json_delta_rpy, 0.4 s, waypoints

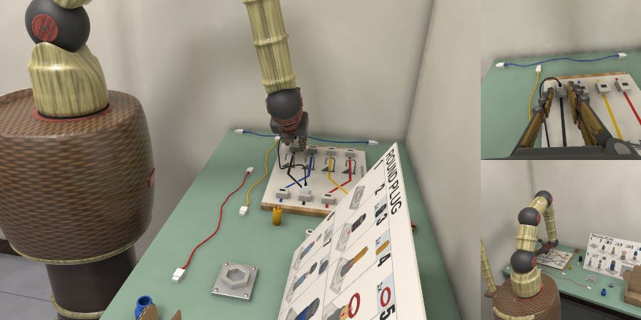R 579 197 53, 18 72 -67, 97 -24 1, 32. Camera 468 -887 531, -4 89 -45, 100 4 0

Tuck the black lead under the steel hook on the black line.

{"arm": {"position": {"x": 5.7, "y": -101.0, "z": 86.9}, "rotation": {"roll": -11.1, "pitch": 2.7, "yaw": 1.3}, "grip": 0.32}}
